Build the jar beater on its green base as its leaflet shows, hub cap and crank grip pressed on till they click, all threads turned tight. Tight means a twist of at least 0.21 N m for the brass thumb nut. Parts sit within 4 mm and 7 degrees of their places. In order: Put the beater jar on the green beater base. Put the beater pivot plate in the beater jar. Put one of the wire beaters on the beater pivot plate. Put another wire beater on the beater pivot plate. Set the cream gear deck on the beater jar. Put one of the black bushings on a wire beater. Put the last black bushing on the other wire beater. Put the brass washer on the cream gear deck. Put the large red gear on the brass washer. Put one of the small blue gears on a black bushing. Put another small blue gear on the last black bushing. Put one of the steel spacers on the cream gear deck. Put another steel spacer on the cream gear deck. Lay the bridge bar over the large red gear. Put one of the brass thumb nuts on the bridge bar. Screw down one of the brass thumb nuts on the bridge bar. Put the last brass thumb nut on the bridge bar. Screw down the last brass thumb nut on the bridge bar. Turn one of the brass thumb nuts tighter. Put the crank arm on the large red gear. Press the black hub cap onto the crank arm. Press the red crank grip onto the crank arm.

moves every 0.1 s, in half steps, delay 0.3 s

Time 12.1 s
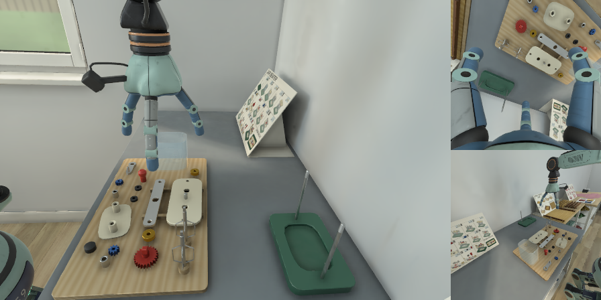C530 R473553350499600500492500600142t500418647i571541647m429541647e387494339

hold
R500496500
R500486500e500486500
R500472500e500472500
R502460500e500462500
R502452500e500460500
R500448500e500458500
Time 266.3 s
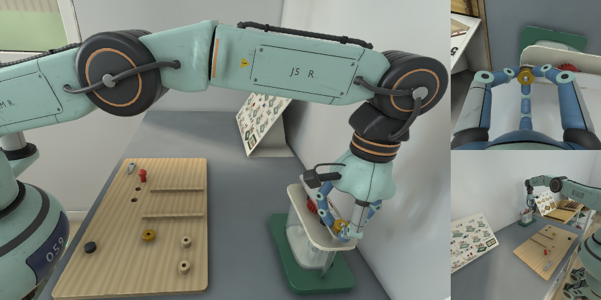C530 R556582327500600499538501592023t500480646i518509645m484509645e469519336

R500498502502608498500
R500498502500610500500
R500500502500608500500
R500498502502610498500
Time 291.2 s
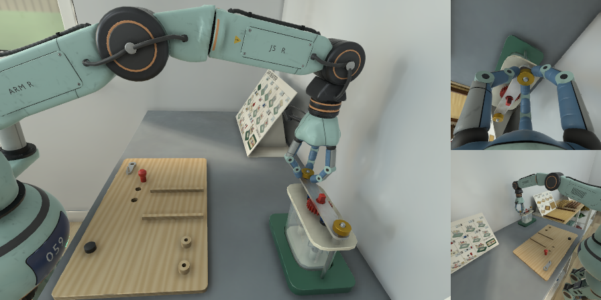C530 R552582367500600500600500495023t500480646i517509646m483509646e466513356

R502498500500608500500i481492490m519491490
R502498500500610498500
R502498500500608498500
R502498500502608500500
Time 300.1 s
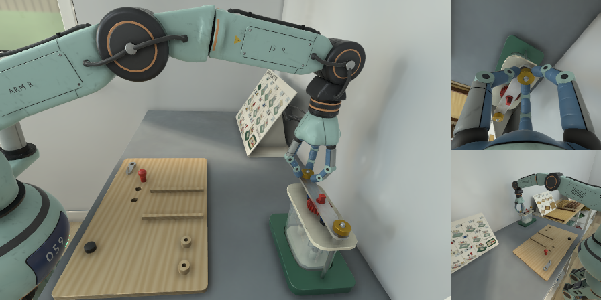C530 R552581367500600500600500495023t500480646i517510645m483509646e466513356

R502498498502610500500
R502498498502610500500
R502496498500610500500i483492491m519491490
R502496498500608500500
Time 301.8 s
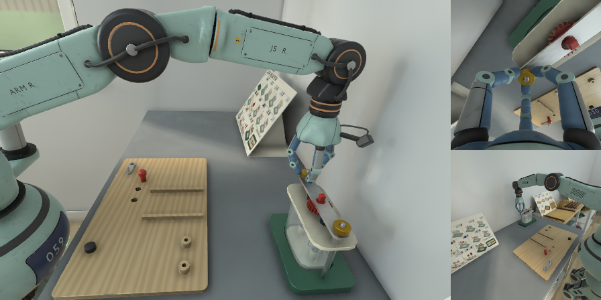C530 R553582367500600500407500462024t500481645i517510646m482510646e467513356

Rm497502500
hold
Rt500498500i502501500
Rt500497500i502501500m499501500
R500502500500484500500t500497501m499500500
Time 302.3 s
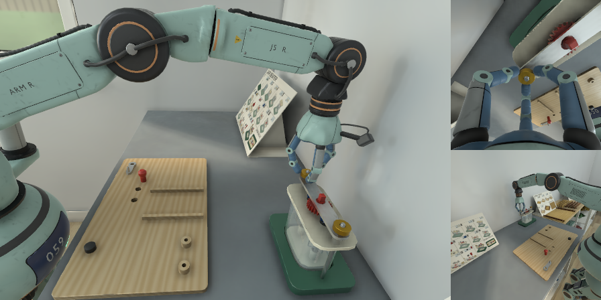C530 R553581367500600500407500462031t500477646i520512646m479512646e467513356

R500500500500442500500t500497501i502501500
R500500500500406500500m499500500
R500500500500392500500
R500500500498392500500
R500500498498392500500
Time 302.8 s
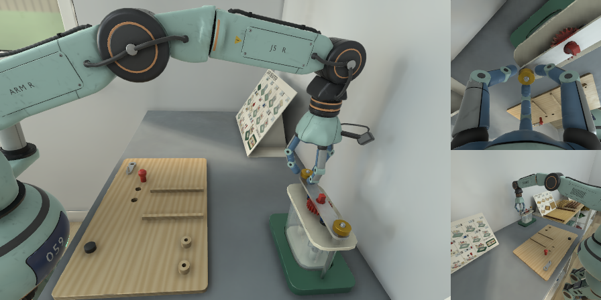C530 R553581367500600500417500445036t500474646i522513646m477513646e467513356

R500500500500392500500
R500500500500392500500
R500500500500392500500
R500500500500392500500
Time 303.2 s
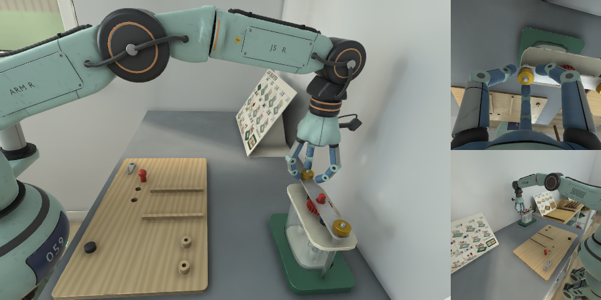C530 R553581367500600500484500401038t500473646i523514646m477513646e467513356

R500500500500392500500
R500498500498392500500
R500500500498392500500
R500500500500392500500
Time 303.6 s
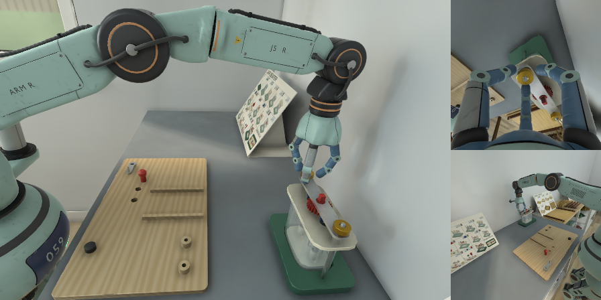C530 R553581367500600500562500422038t500473646i523514646m477513646e467513356

R500500500500392500500
R500500500500392500500
R500500500498390500500
R500500500498392500500
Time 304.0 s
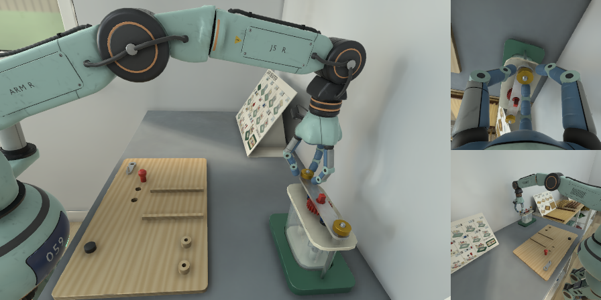C530 R553581367500600500600500493038t500473646i523514646m477513646e467513356

R500500500500392500500
R500500500500392500500
R500500500498392500500
R500500500498394500500
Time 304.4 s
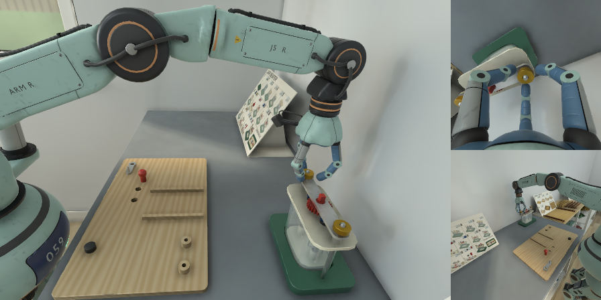C530 R553581367500600500573500569038t500473646i523514646m477513646e467513356

R500500500500392500500
R500500500500392500500
R500500500498390500500
R500500500498390500500
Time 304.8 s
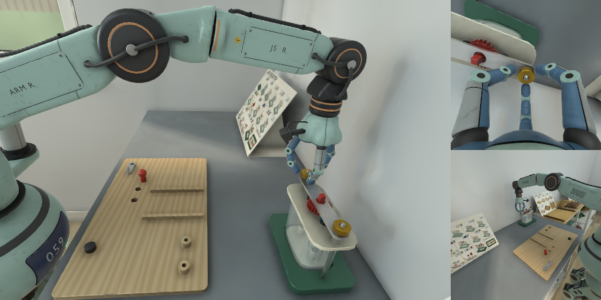C530 R553581367500600500499500600038t500473646i523514646m477513646e467513356

R500500500500392500500
R500500500500390500500
R500500500500408498500
R500500500500450498500
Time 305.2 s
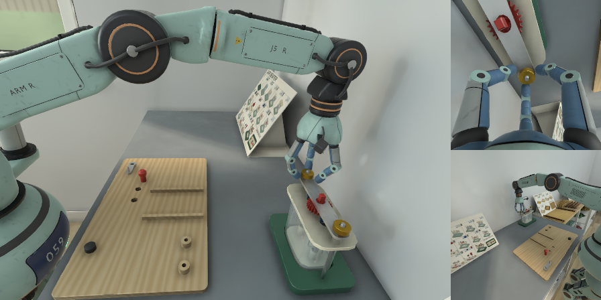C530 R553581367500600500426500567038t500473646i523514646m477513646e467514356

hold
hold
R502500500500500500500t500509500i493495500m508496500
Rt500512500i491494500m510494500
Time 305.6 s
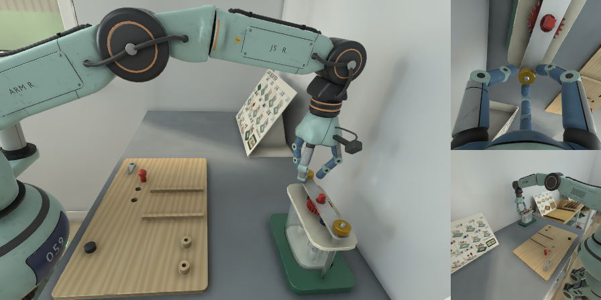C530 R553581367500600500401500510038t500473646i523514646m477513646e467513356

Rt500512500i491494500m510494500
Rt500505500i501501500m500500499
Rt500508496i488493494m513493493
Rt500519489i475486484m526485483
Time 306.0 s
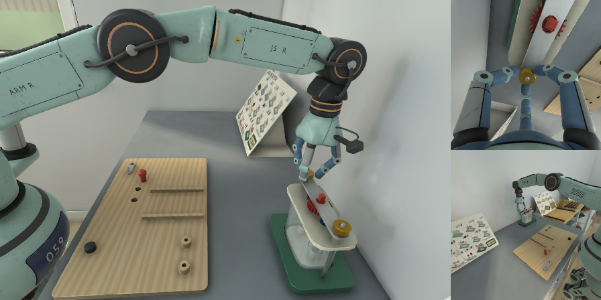C530 R553581367500600500400500510027t500480647i520511647m481511647e467513356

Rt500528481i465480473m536479472
Ri465480473
hold
Rt500526483i466480474
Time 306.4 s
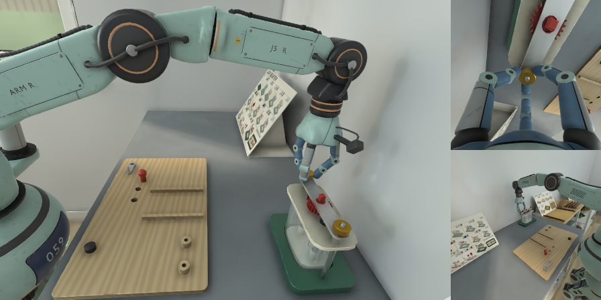C530 R553581367500600500400500510024t500483647i519511646m482510647e467513356

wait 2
R498498500500532500500
R498498500500564500500
R500498500500574500500
R500498500500576500500
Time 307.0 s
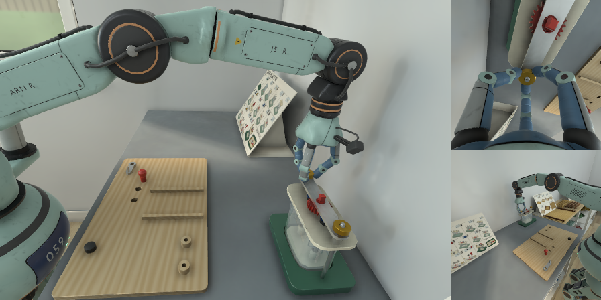C530 R553581367500600500401500513022t500483646i518510646m483510646e467513356

R500498500500578500500
R500498502500576500500
R500498502500576500500i464483474
R500498502502574500500
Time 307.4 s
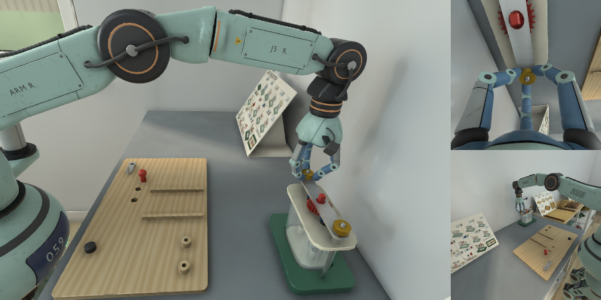C530 R553581367500600500424500564022t500483646i519509646m484511646e467513356

R500498502502574500500
R500498502500576500500i463485474m532479474
R500498502500576500500
R500498502500574500500
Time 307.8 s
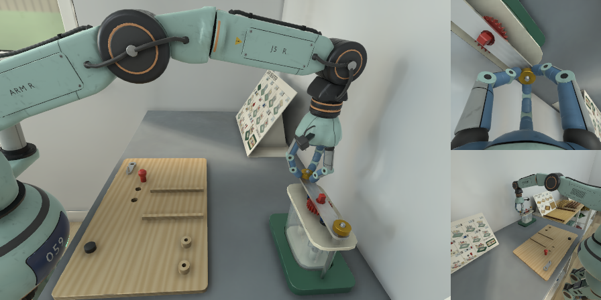C530 R553582367500600500472500596022t500483646i520508646m485511646e467513356

R502498502502576500500
R501498504502576500500
R501496504500576500500
R501496504500576498500i463485474m531479474
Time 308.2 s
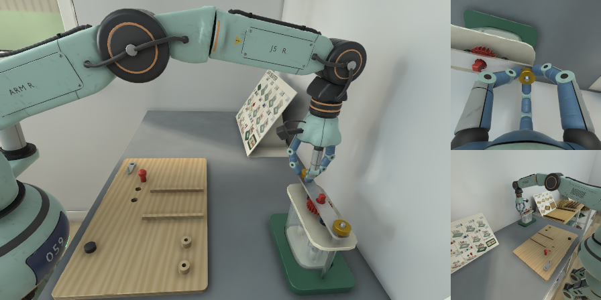C530 R553582367500600500529500596022t500483646i519509646m484510646e467513356

R504498503500574498500
R504498503502574500500
R504496503502576500500
R504496503500576498500
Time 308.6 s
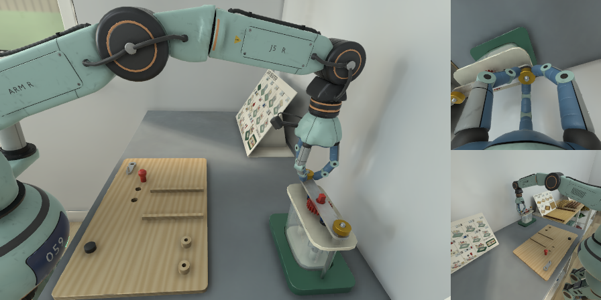C530 R552581367500600500576500564022t500482646i519509646m484510646e466513356

R504496503500578498500
R504496503500576498500i463486474
R504496501502574500500
R506496501502576500500
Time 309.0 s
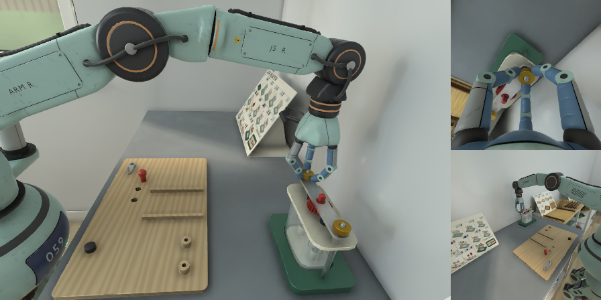C530 R552582367500600500599500512022t500482646i518508646m484509646e466513356

R506496501500576498500
R504496501500572498500
R504496501500556498500
R502500500500488500500
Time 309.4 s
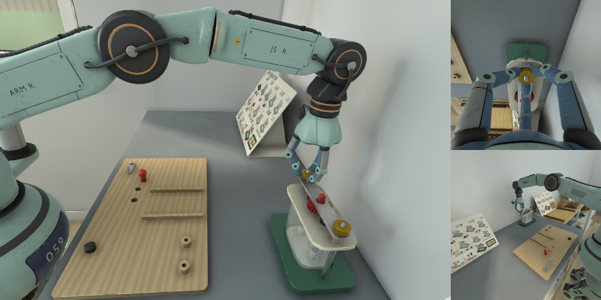C530 R552582367499600500590501456022t500482646i518508646m484509646e467514356

Ri463488474m531478474
hold
hold
Rt501528483i466484475m534480474
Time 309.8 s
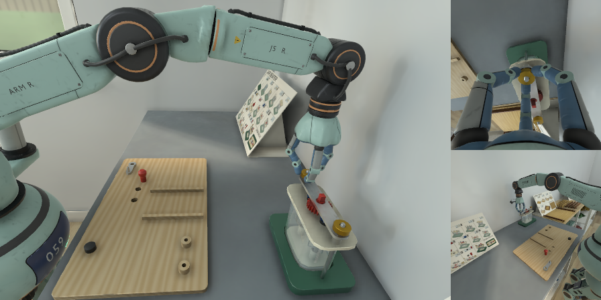C530 R552582368499600500581501442022t500482646i517510646m483509646e467513356

R502500498500502500500
R502500498500510500500
R502500498500518500500
R502500498500522500500
R502500498500522500500
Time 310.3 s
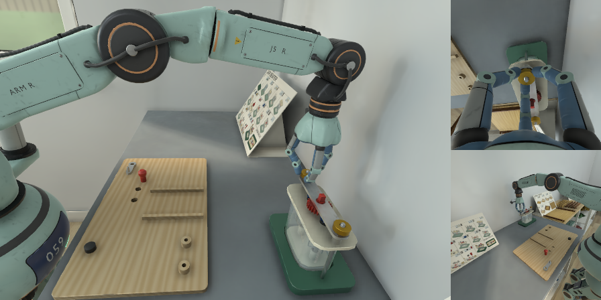C530 R552582368499600500581501441022t500482646i517510646m482509646e467513356

R502500498500522498500
R502500498500522498500i463487474
R502500498500518500500
R502500498500512500500i462488474m530476474
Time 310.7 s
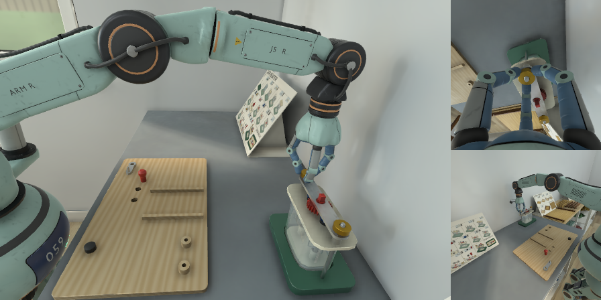C530 R552582367499600500570501429022t500482646i518508646m484511646e467514356

R502500498500508500500
R502500498500508500500
R502500498500508500500
R502500498500508500500t501528483i462489474m530475474
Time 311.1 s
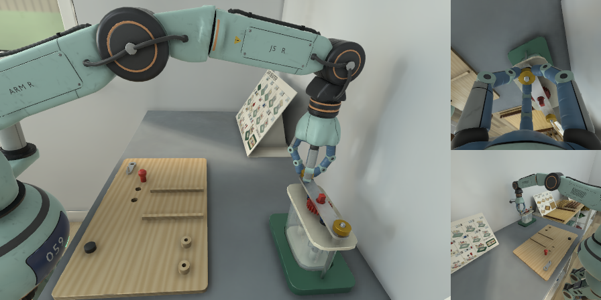C530 R552582367499600500562500422022t500482646i519508646m485511646e466513356

R502500498500508500500
R502500498500510498500
R502500498500510498500
R502500498500508500500t501528483i461490474m529474474
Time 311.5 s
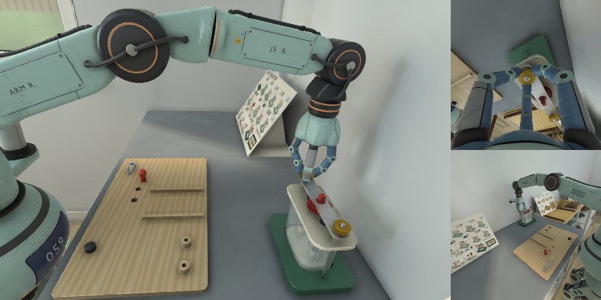C530 R552582367499600500558501418022t500482646i519508646m485511646e467513356

R500500500500498500500
hold
R500500500500500500500
hold
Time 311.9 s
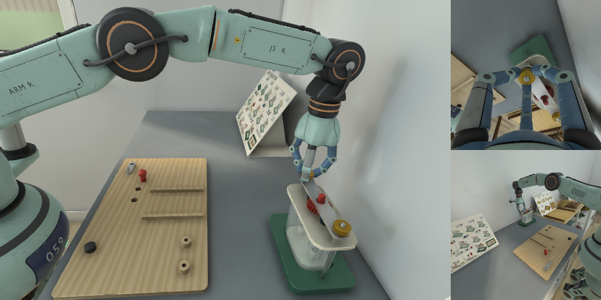C530 R552582368499600500554500416022t500482646i518508646m484511646e466513356

hold
Rt501523487i467489479m527479479
Rt500509496i487496494m510491494
Rt500499500i501500500m499500500
Rt500497500i502502500m497501500
Rt500495500i503503500m496502500
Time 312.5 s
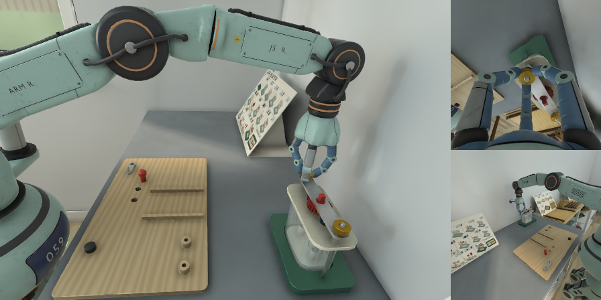C530 R552582368499600500555500417022t500482646i518508646m484511646e466512356

Rt500493500i504505500m494502500
hold
Ri501502500
Rt500497500i501502500m497501500
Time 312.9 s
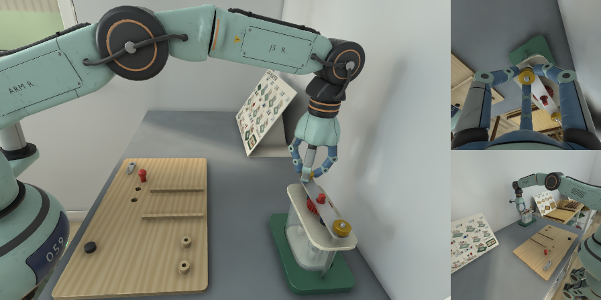C530 R552582368499600500555500416030t500478646i522510646m481513646e466512356

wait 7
R500502500
hold
hold
R500476498500488500500
R501454496500470500500
R501454484500442500500
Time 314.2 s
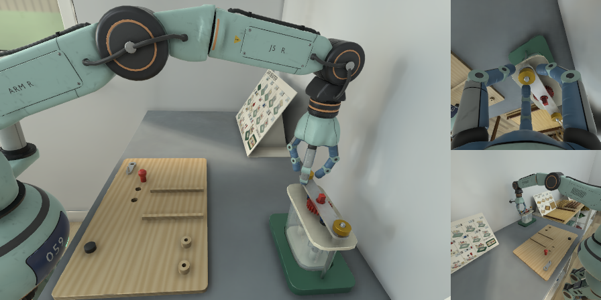C530 R552582368499600500555500416041t500471646i525514646m475515646e466512356

R501470474500418500500
R502478466500406500500
R503482462498404500500
R506486460498402500500
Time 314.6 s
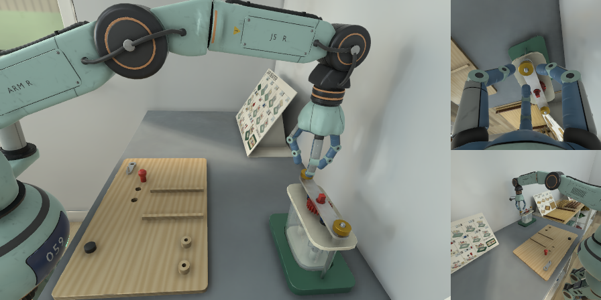C530 R552575366500600500573500432041t500471646i525514646m475515646e466512355

R504490458500402500500
R504494458500404500500
R504494458498404500500
R504496460498404500500
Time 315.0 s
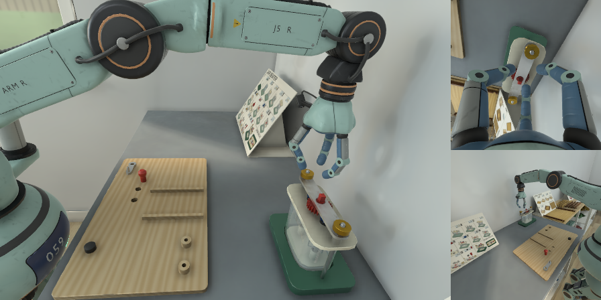C530 R553570358500600500600500498041t500471646i525514646m475515646e466511351

R504496460500402500500
R504498458500404500500
R504500458498404500500
R504500458498404500500
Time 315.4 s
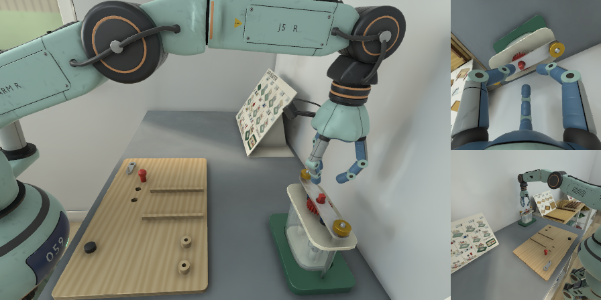C530 R554569349500600500575500566041t500471646i525514646m475515646e467511347

R504500460498404500500
R504504458498402500500
R504508458498402500500
R504514460498404498500
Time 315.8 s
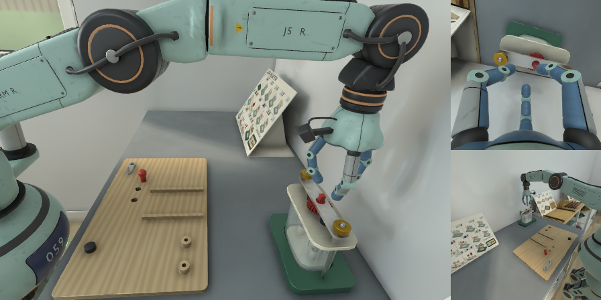C530 R554569340500600500512500599041t500471646i525514646m475515646e468514342

R503520464498404498500
R503528476498406500500
R503538484498414502500
R502542492500450502500
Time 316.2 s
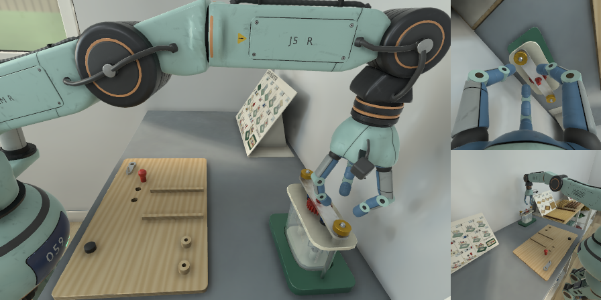C530 R555571330501600500441500581041t500471646i525514646m475515646e468516337

R501542496500482500500
R500524500
hold
hold
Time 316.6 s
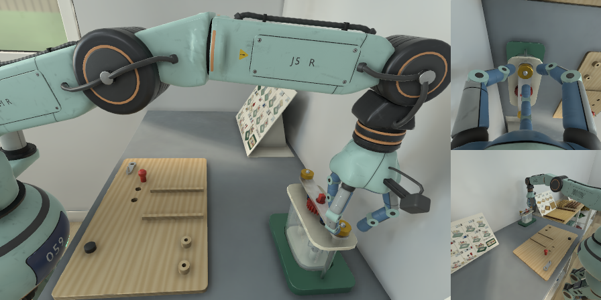C530 R555578326500600500406499535041t500471646i525514646m475515646e469519335

hold
Rt500505500i496497500m505497500
Rt500511500i490494500m510494500
Rt500511500m510494500
Rt500511500i490494500m510494500
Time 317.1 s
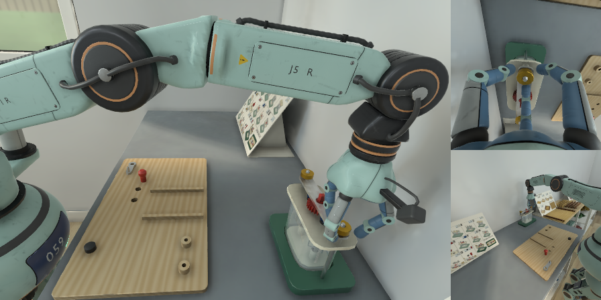C530 R555581326500600500406500534041t500471646i525514646m475515646e469518336

Rt500505497i493496496m508495495
Rt500516490i480489486m521487485
Rt500526482i469482474m532481473
Rt500521488i475486482m526484481
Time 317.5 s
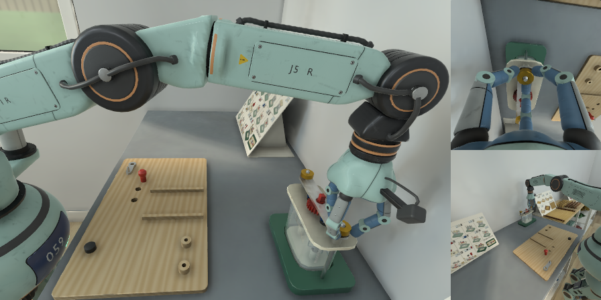C530 R555581326500600500406500534025t500479647i517510647m482511648e469518336

Rt500518491i479488487m522487486
Rt500517491
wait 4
R500496498
hold
Rt500519490i478487485m524485484
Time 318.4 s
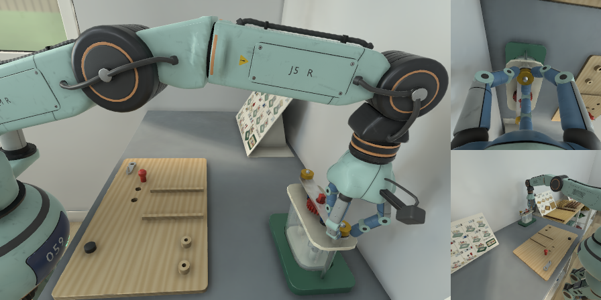C530 R555582326500600500406500534023t500480645i516509645m483510646e469518336

Rt500522488i475485482m527483480
Rt500524486i472483479m530481477
Rt500525485i471483477m531481475
R500496500500506500500
